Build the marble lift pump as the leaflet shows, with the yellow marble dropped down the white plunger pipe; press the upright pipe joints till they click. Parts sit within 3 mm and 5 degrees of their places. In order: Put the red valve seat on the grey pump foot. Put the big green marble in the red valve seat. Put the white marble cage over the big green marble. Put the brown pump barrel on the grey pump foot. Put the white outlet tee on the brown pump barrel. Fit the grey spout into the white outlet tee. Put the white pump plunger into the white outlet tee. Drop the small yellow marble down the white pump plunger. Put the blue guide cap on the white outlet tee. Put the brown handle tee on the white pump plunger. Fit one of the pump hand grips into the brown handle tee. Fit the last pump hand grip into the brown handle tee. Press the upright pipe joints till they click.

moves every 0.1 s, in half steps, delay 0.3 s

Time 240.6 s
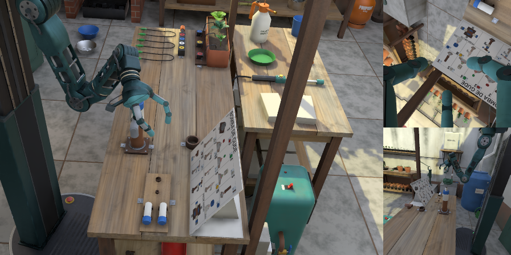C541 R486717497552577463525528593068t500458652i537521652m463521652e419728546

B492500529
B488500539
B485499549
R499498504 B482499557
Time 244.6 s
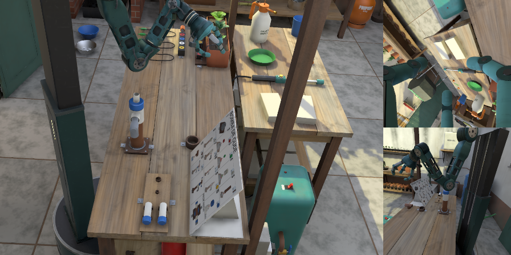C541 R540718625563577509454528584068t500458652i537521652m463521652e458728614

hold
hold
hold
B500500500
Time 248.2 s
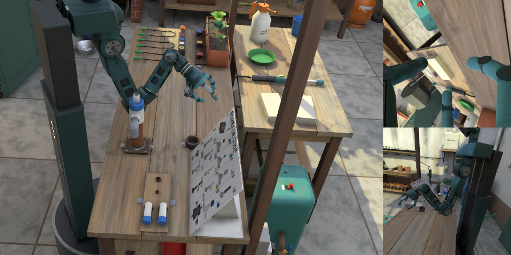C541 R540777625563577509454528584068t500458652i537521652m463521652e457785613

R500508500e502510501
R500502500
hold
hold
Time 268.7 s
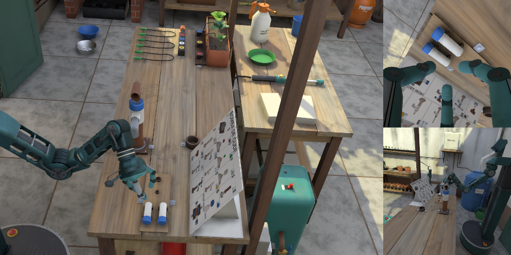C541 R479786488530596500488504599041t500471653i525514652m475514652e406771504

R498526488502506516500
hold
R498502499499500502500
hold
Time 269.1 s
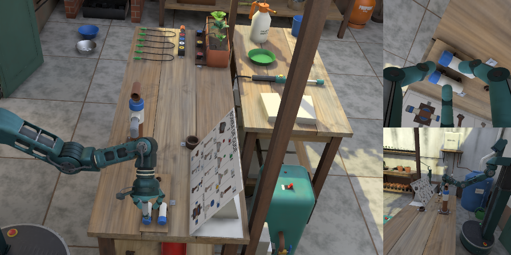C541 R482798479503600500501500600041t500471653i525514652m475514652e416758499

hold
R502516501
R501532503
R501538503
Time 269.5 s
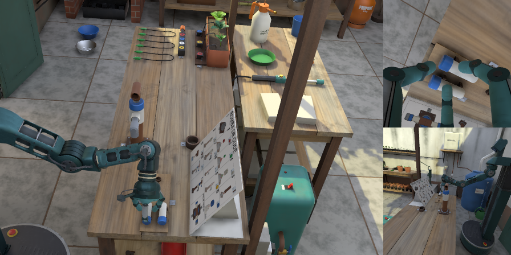C541 R481800479500600500502500600041t500471653i525514652m475514652e417756499

R501534503t500503500i498499500m501499500
R500526500t500509500i493496500m506496500
R500516500t500511500i490494500m509495500
Rt500505500i496497500m509495500
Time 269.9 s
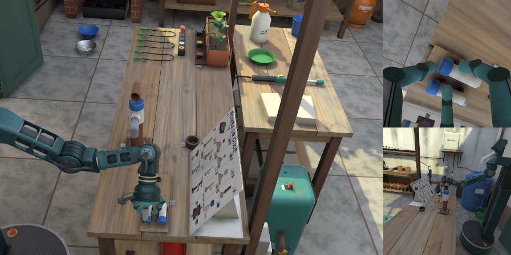C541 R481805479500600500502500600041t500471653i525514652m475514652e417757499

R500502500t500502500i498499500m504498500
Rt500507497i493496496m506497497
Rt500517492i480488489m517490490
Rt500525485i470482479m528484480
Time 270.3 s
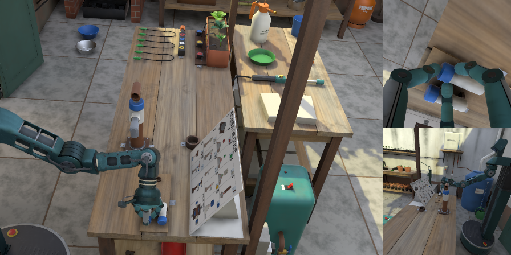C541 R481808479500600500502500600027t500480653i519511653m481511653e416758499

Rt500526484i469482477m530483478
R500498500t500526485i470482478m529483479
R504480506499504493500
R511460515500510485500
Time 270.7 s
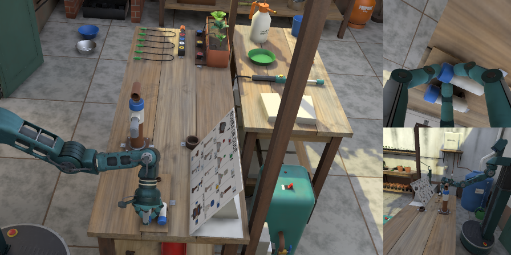C541 R481808479500600500502500600023t500481652i517510652m483510651e416758499

R521452534502522468500i470482479
R532452556505534455500
R541450576512544442500
R545448591521550437500
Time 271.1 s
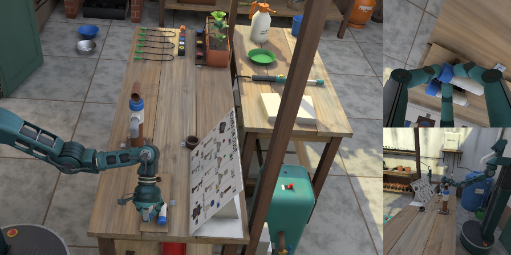C541 R483805480505600500505500600022t500481652i517510651m483510651e416759500

R549448599532552442500
R550448602542550450500
R553446605548544461500
R552448607554538472500
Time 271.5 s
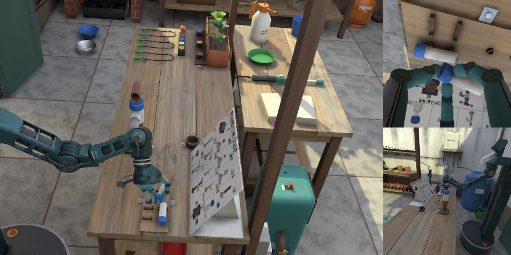C541 R492794495543590501532484594022t500481652i517510651m483510651e412764507

R549448608558536484500
R545448608561534494500
R533444610561534503500
R522442612560536511500
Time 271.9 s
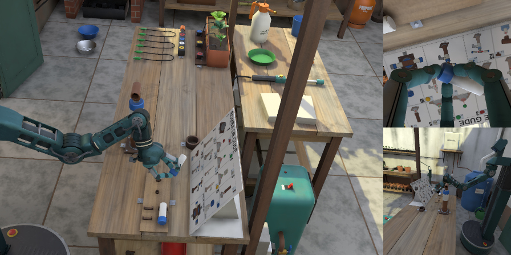C541 R503782518569572509549445568022t500481652i517510651m483510651e414760514

R507436611558538517500i471482479m528483480
R495432610555538520500i471482479m528483480
R482428605549538522500i471481479m528483480
R470426602546536520500i471481479m528483480
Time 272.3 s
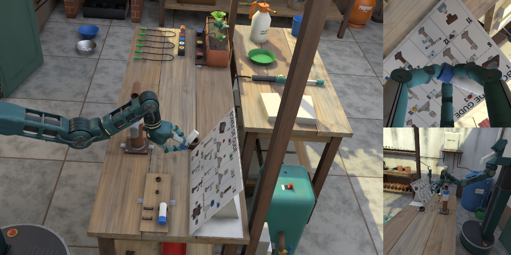C541 R510771541572566520562425525022t500481652i517510651m483510651e421746520

R461426598544532520500i471481479m528483480
R456426594543528517500i471481479m528483480
R448426591543526517500i471481479m528483480
R441428588540526518500i471481479m528483480
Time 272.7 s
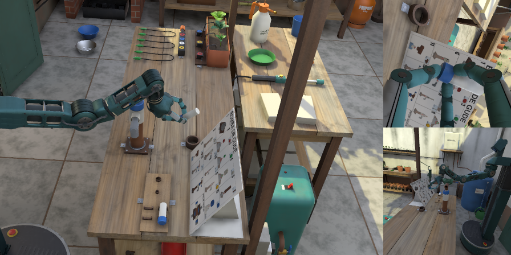C541 R507756564569569524573434480022t500481652i517510651m483510651e423733528

R434434585539528520500i471481479m528483480
R427444585539534522500i471481479m528483480
R422466583536546523500i471481479m528483480
R418486581532560523500i471481479m528483480
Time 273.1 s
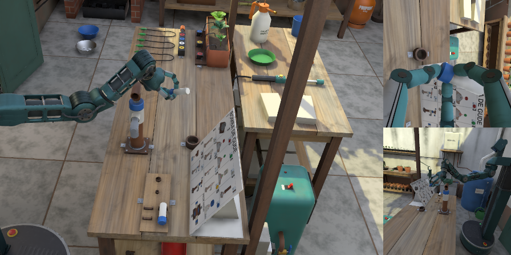C541 R496741584565569531573455448022t500481652i517510651m483510651e421730535

R416512574525574523500i471481479m528483480
R416530565520580521500i471481479m528482480
R426538544516574513500i471481479m528482480
R440534521512562507500i471481479m528482480
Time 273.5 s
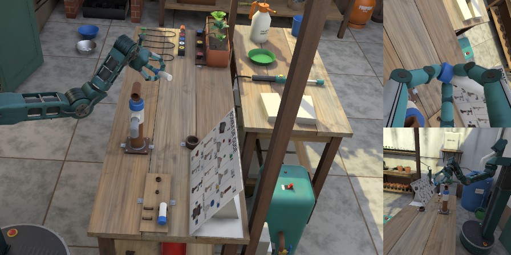C541 R480733601564571528555482418022t500481652i517510651m483510651e414736546

R461524502507542503500i471481479m528482480
R480514492502524501500i471481479m528482480
R493506491500510500500i471481479m528482480
Ri471481479m528482480
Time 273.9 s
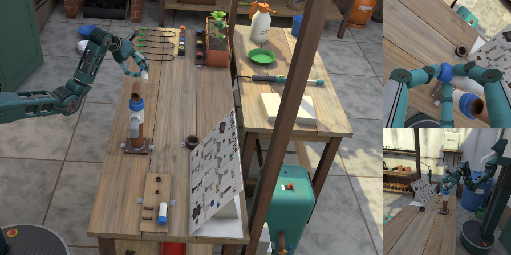C541 R465740611564576503508497400022t500481652i517510651m483510651e399745559

Ri472480479m528482480
Ri472480479m528482480
R501500498i472480479m528482480
R500500496i472480479m528482480
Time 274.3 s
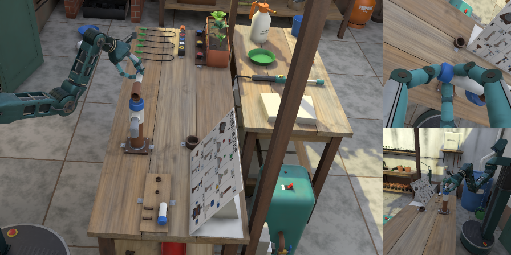C541 R462741609564577497497499400022t500481652i517510651m483510651e396747561

R497502490i472480479m528482480
R497502486500502500500i472480479m528482480
R498500484i472480479m528482480
R499498482i472480479m527482480
R499500480497500501500i472480479m527482480
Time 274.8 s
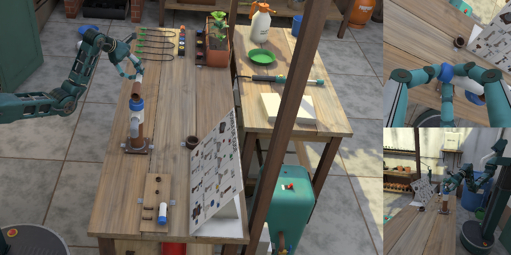C541 R462742609564577497497499400022t500481652i517510651m483510651e396747560

R499500480i472480479m527482480
R499502480497500501500i472480479m527482480
R500502483496500500500i472480479m527482480
R501502486i472480479m527482480
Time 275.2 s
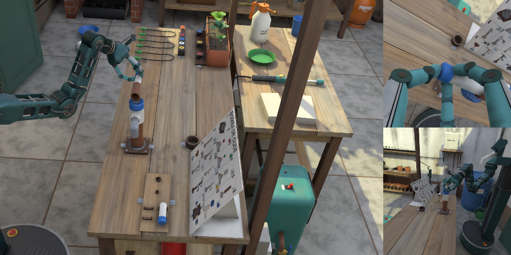C541 R461742605564577496496498400022t500481652i517510651m483510651e396749559

R499502491496500500500i472480479m527482480
R500502494t500520490i478484486m521486487
Rt500507497i492494496m508495496
Rt500499500i501500500m499500500
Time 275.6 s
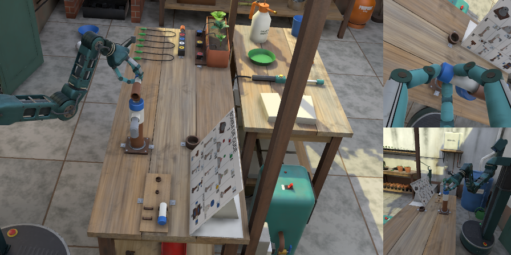C541 R461742601564577495497496400022t500481652i517510651m483510651e397750558

Rt500499500
Rt500499500i501501500m499501500
Rt500499500i501501500m498501500
Rt500494499i505503500m495503500
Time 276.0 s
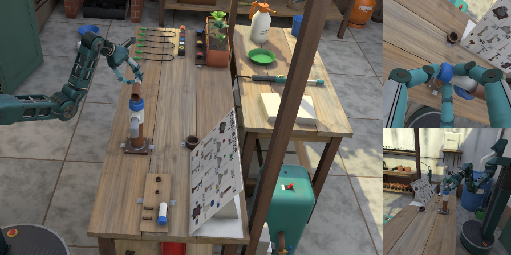C541 R461742601564577494497495400026t500479653i519511652m482511652e397750558

Rt500492499i507504500m493504500
Rt500494500m495503501
Ri503502501
hold
hold
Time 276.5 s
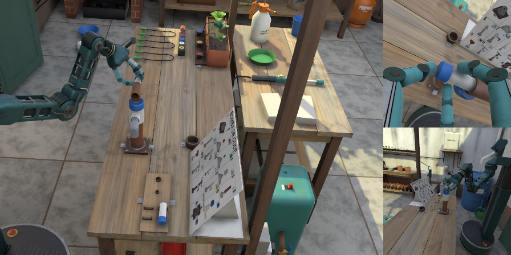C541 R461742600564577494497494400039t500472652i524514652m476514652e397750558

Ri499500500
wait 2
R487482499503500499500
R479462498504500500500i499499500m501500500
R491446490513500499500t500501500
R512442477522500500500
R538442453532502502500
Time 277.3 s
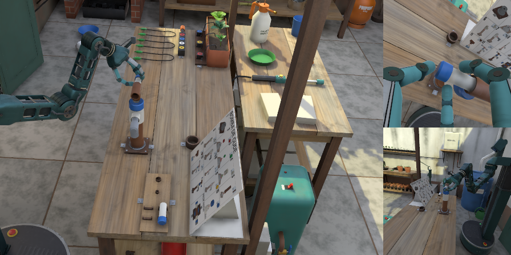C541 R461741600564577494497495400043t500470652i526515653m474515652e397750558

R557450432538504502500
R563466411538508502500
R560484399533510504500
R553508394524514505500
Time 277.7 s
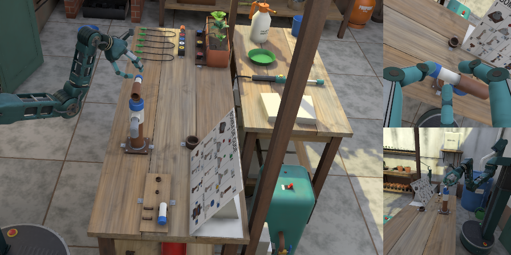C541 R462730596564577505496510401041t500471652i525514653m475514652e402746555

R545528393519516506500
R538544395515518506500
R535552396510520506500
R533558397506522507500
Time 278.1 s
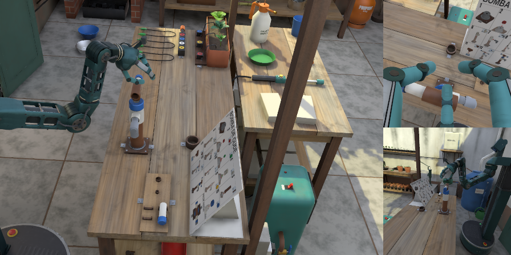C541 R475726577563576519488533406041t500471652i525514653m475514652e413748537

R530562398506522507500
R526566398504522506500
R523568399502522505500
R520570402501522507500
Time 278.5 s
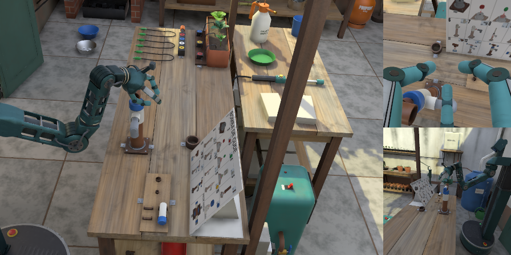C541 R482736554562577517474540412041t500471652i525514653m475514652e414758521

R517572403501522509500
R513576404501522513500
R513578404500520515500
R514578405501520520500
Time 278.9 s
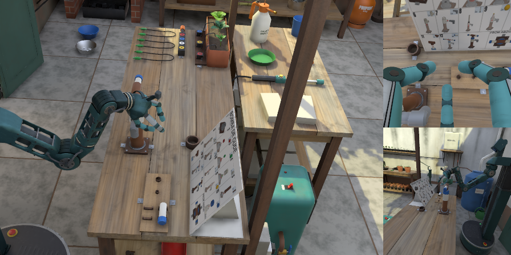C541 R487750533560579509459541418041t500471652i525514653m475514652e409767509

R516578405501522524500
R521576405502524527500
R526574407503524531500
R526574407505524536500
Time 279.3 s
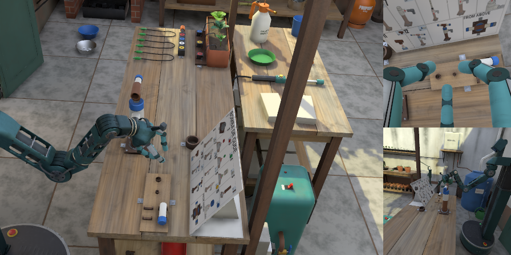C541 R490767513552586501443536426041t500471652i525514653m475514652e405772500

R525574411508524540500
R517572425507522542500
R507568440506518539500
R500552463504512527500
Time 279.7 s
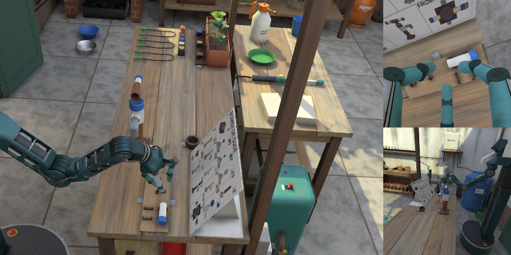C541 R494783493530595497424522438041t500471652i525514653m475514652e408767492

R494536483504508517500
R496518494501504507500
hold
hold
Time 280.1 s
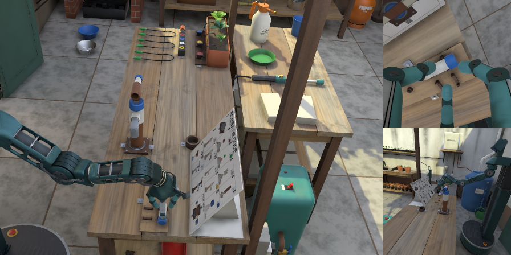C541 R496797480503600500413503450041t500471652i525514653m475514652e416756486

hold
R499516502
R501532503
R501538503
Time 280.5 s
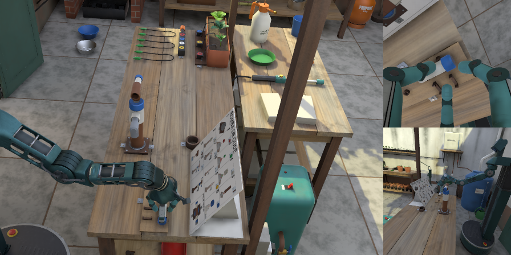C541 R495799479500600500413500451041t500471652i525514653m475514652e416755485

R502532501500498500500t500502500i497498500m502499500
R500524500t500508500i492495500m507496500
R500516500t500507500i495497500m505497500
R498508499t500507498i490494496m510494497
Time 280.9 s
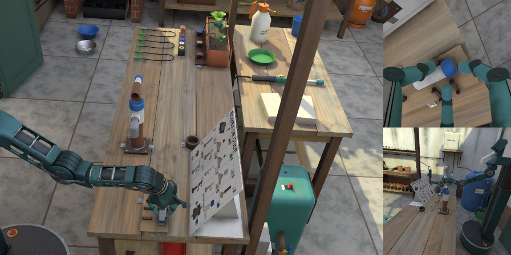C541 R495805479500600500413500451041t500471652i525514653m475514652e416756485

Rt500501500i498499500m502499500
Rt500503499i495497498m505497498
Rt500513494i483490491m516490491
Rt500523488i472484481m528484482
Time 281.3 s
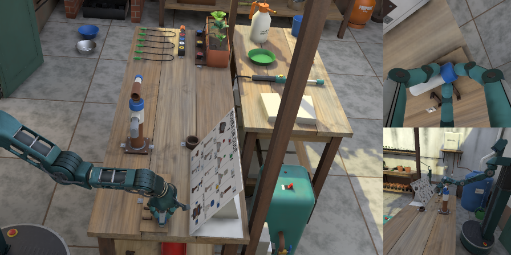C541 R495808479500600500413500451026t500479652i518510652m481511652e416756485

Rt500525486i469482477m530482478
R502496501m529483479
R503476503499500493500
R503454510498500484500
R496444522498500473500t500523487
R488440534497500464500
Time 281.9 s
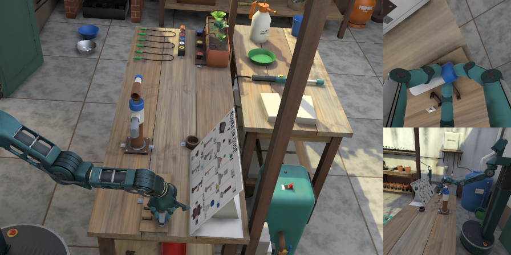C541 R495808479500600500413500451022t500481651i517510652m483510651e416756485

R477438547496498455500
R465436561498498450500
R455434570501498449500
R447428578503498449500
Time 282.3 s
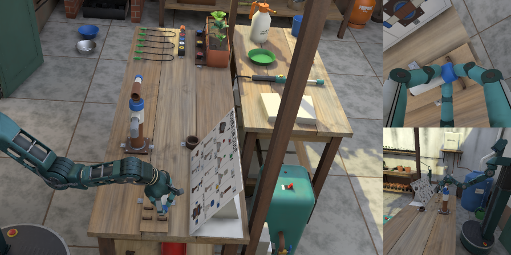C541 R495796484522598498415518451022t500481651i517510652m483510651e409766488

R445424584506498457500
R448422587508498469500
R452422587509498482500
R452426587507496492500
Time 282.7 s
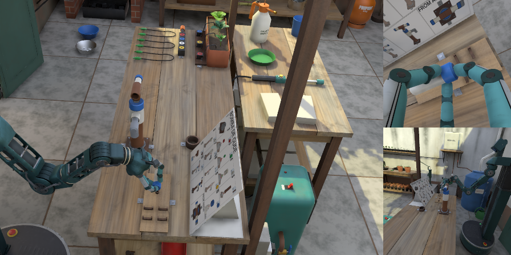C541 R486781499556583499428548450022t500481651i517510652m483510651e392782496

R454426587505496498500
R454426587504498500500
R454426587
R456428588498502499500
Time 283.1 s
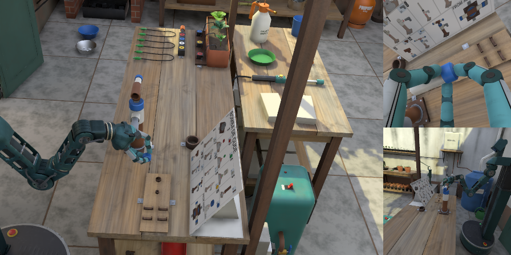C541 R475765518565576505435559451022t500481651i517510652m483510651e387785503

R461432586496502500500
R465444583495504502500
R472458571497504503500
R482476551
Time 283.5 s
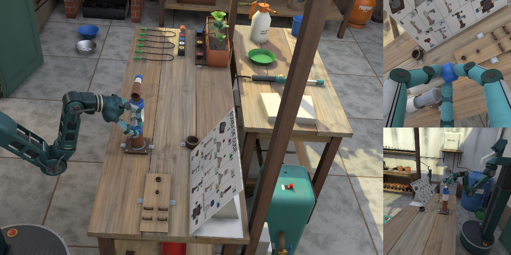C541 R466749536566575505436559452022t500481651i517510652m483510651e394779516

R490488530499502502500
R497496512
hold
hold
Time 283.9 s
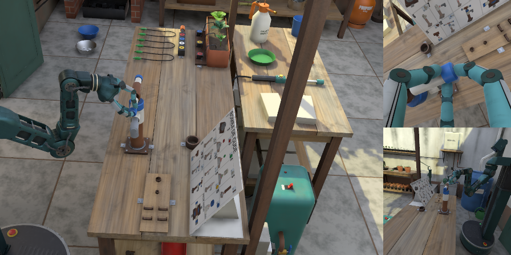C541 R461742549565576502434557452022t500481651i517510652m483510651e398772531

R500500500
R499500502500498500500
R500500506
R503500510502498501500
R503500514502498501500
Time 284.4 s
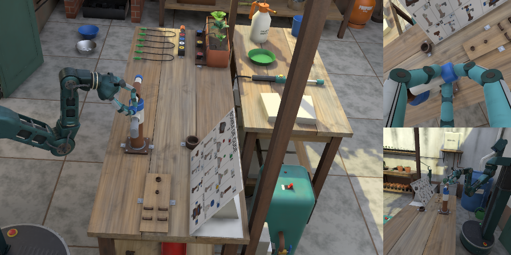C541 R461742550564577501433557452022t500481651i517510652m483510651e397771533

R500500517
R499500519
R499500519
R501500518502498501500
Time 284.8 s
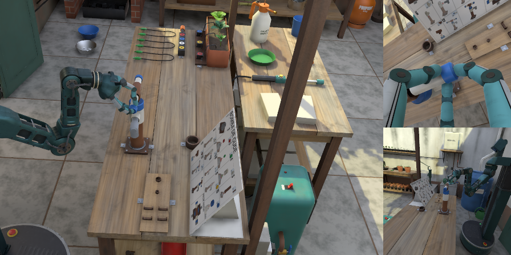C541 R461742552564577503434557452022t500481651i517510652m483510651e397771533

R501500518
R500502515504498500500
R500502511
R501502507503500499500
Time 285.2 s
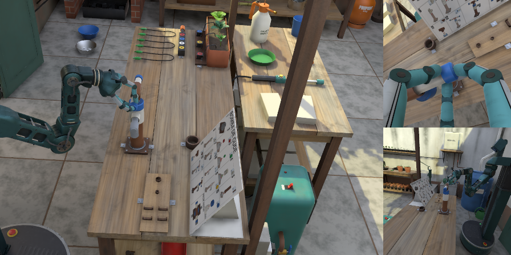C541 R461742556564577504434557451022t500481651i517510652m483510651e397771535

R500502504t500514493i480488488m519490489
R499502502502500501500t500502499i496498499m504498499
Rt500499500i501500500m499500500
Rt500499500m499501500
